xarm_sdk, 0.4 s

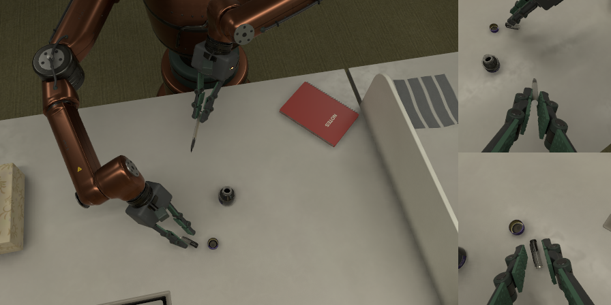R 849 -188 59, 35 43 -83, 78 -63 0, 28. L 579 -90 213, 37 -32 -88, -68 -74 -2, 11. Camera 1187 -152 1138, -46 11 -88, 19 98 2
right.set_servo_cartesian([848.9, -187.8, 59.1, -180.0, -33.8, 50.9])
right.set_gripper_position(170)
left.set_servo_cartesian([578.7, -90.3, 213.2, -178.9, -28.8, -43.2])
left.set_gripper_position(69)

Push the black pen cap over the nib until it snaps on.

right.set_servo_cartesian([848.8, -187.7, 59.3, -180.0, -33.8, 51.0])
left.set_servo_cartesian([573.8, -115.9, 206.5, -194.4, -17.6, 0.3])
left.set_gripper_position(57)
